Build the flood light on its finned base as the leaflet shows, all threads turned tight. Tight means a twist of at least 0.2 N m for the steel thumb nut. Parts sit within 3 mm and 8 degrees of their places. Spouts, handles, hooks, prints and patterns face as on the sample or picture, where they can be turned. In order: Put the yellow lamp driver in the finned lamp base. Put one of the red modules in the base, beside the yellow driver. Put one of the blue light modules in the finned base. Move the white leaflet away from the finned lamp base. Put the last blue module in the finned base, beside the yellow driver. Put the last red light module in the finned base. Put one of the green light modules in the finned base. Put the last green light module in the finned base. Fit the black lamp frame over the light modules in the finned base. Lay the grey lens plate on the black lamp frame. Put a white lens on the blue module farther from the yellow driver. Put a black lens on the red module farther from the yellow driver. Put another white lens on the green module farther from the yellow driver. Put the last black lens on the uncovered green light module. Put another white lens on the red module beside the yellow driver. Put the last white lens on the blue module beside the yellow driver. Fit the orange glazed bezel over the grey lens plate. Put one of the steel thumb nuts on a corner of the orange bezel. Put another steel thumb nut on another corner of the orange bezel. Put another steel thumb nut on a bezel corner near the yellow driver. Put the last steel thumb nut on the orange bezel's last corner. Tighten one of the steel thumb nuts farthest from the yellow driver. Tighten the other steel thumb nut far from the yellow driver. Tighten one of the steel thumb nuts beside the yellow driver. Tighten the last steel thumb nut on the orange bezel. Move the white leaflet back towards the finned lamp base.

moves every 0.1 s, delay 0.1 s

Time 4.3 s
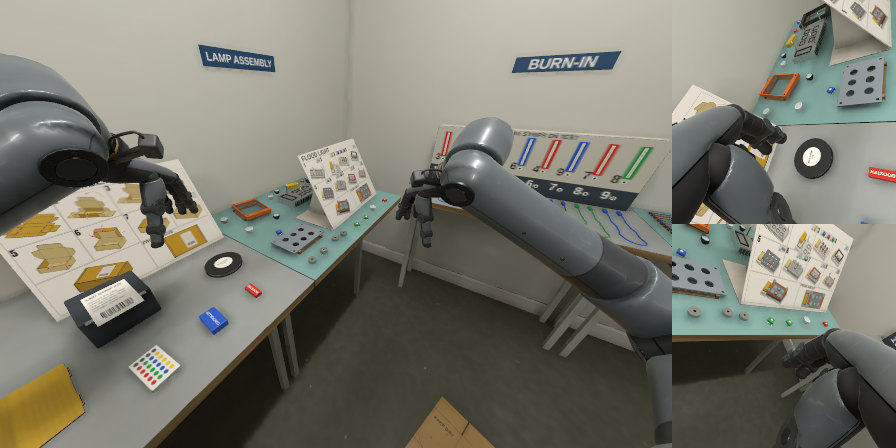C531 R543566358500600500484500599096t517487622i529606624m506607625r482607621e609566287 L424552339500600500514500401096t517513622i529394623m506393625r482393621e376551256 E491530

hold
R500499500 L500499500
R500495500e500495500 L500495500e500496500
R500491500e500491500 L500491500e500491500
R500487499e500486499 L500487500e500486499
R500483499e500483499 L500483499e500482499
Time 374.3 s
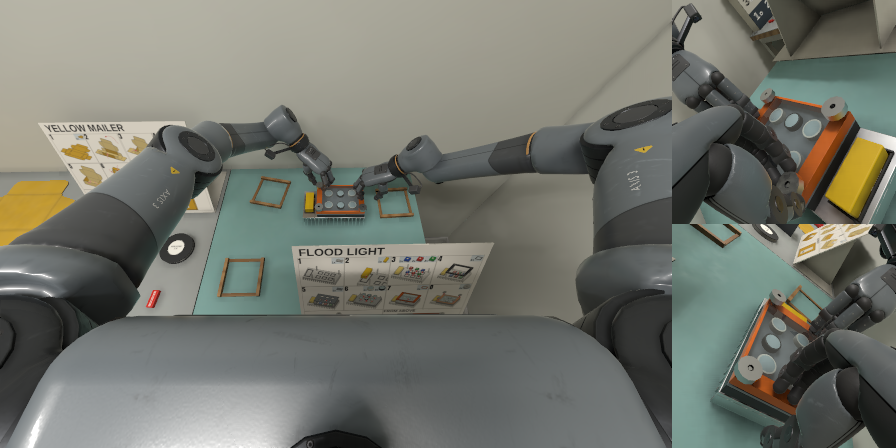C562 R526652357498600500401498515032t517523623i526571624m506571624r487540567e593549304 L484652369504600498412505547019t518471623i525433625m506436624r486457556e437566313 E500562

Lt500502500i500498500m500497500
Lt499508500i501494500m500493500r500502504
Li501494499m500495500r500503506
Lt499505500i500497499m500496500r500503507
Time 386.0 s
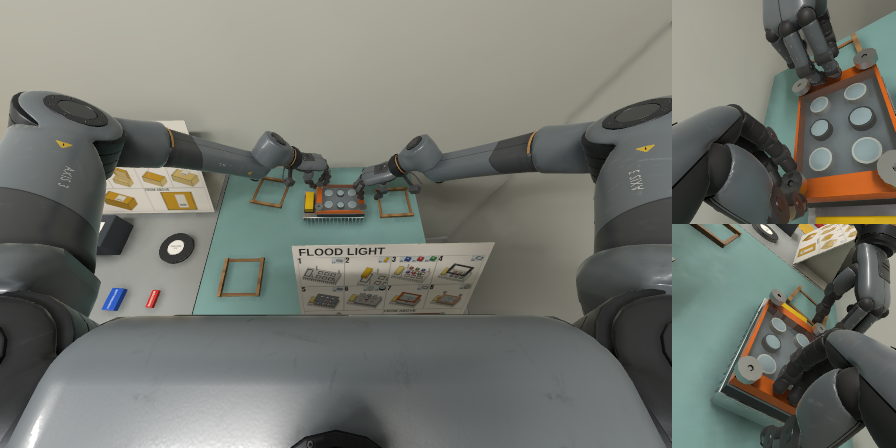C562 R526651357498600500401498515032t517523623i526571625m506571624r487540567e594548304 L484651369504600503411505455019t520471623i525432626m506440624r486457556e412550308 E500562

Lt499502500i500498500m500497500
hold
Lm500498500
hold
Lt500499500m500499500
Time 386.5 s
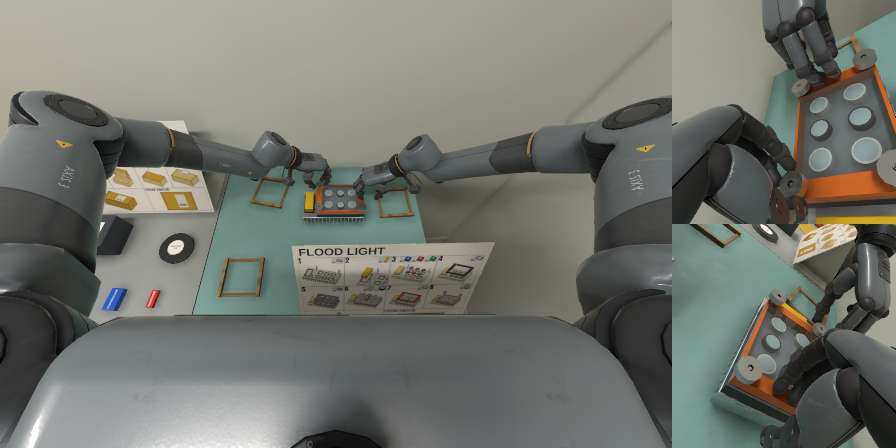C562 R526651357498600500401498515032t517523623i526571625m506571624r487540567e593548304 L484651369504600503411505456024t519474623i526430626m506437624r486457556e412550308 E500562

hold
Lm500501500
Ri501509502 Lm500501500
hold
L500500502t500502500i500498500m500496500r500500501
L500494502t499506500i500496499m500490500r500501505
L500488500500498500500t498505500i500497499
Ri501510501 L500483487499490500500i500499499r500501505
L501482472498480501500m500499501r500501505
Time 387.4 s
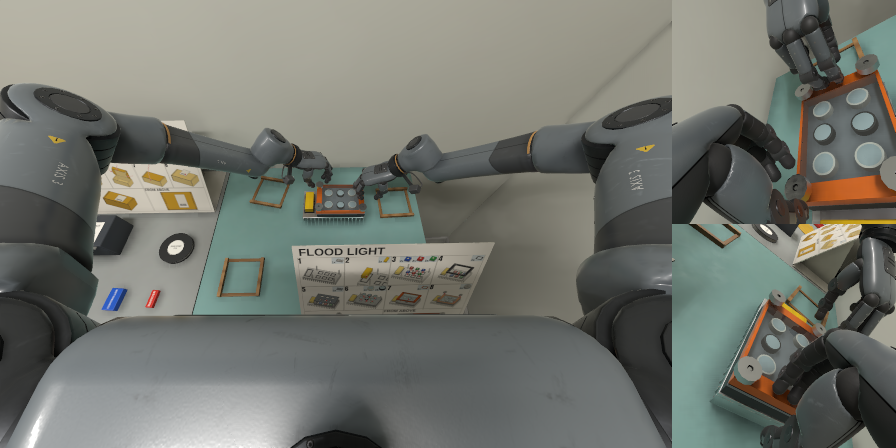C562 R526651357498600500401498515032t517523623i526570625m506571624r487540567e594548304 L484648368504600503411505455033t518477624i526427625m506429624r487458560e411547308 E500562

L502490460498474501500r500501505
L502499455497472501500r500501504
L501503463497477501500e501489499
L500503475498485502500
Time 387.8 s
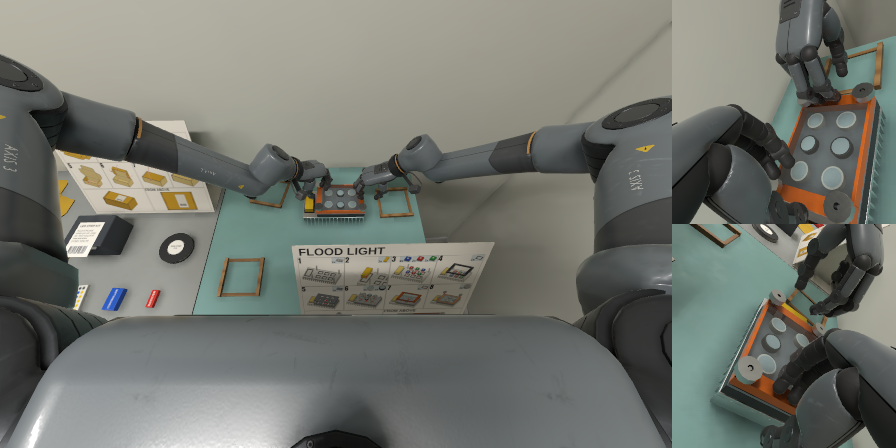C562 R526651357498600500401498515032t517523623i526571625m506571624r487540567e593549304 L485643352502600501433502426034t517478624i526428625m506428625r487459566e407536306 E500562

L500502489499493501500
hold
L500502502500500500500
hold
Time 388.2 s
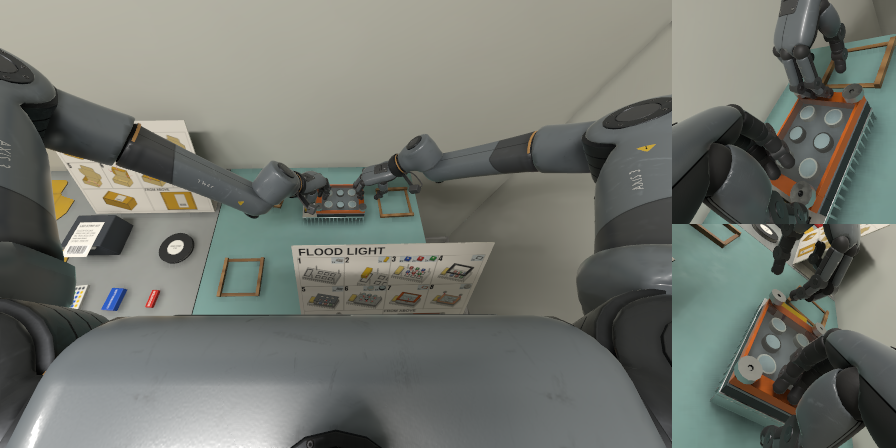C562 R526651357498600500401498515032t517523623i526571625m506571624r487540567e593548304 L485643345501600500444500417034t517478624i526428625m506428625r487460567e407534306 E500562

hold
Ri501509501
hold
L498505502
L497513502499500501500
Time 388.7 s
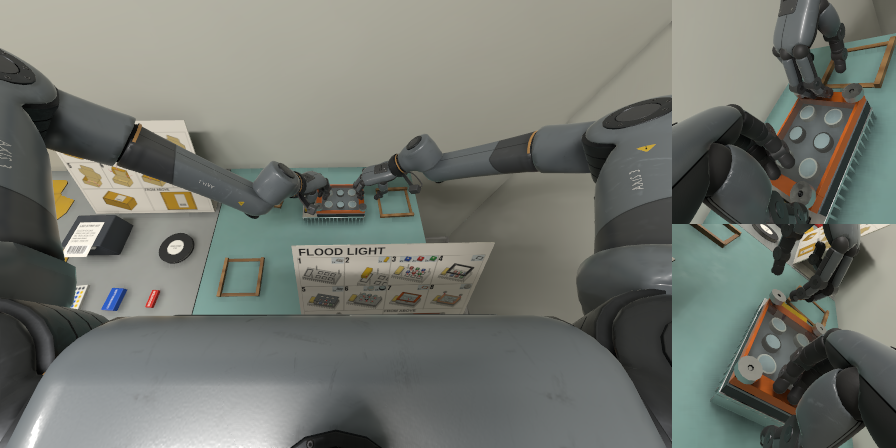C562 R526651357498600500401498515032t517523623i526571624m506571624r487540567e594548304 L485643345500600501444501417034t517478624i526428625m506428625r487460567e407534306 E500562

L497518502
L498516502
L499512502
L500510502
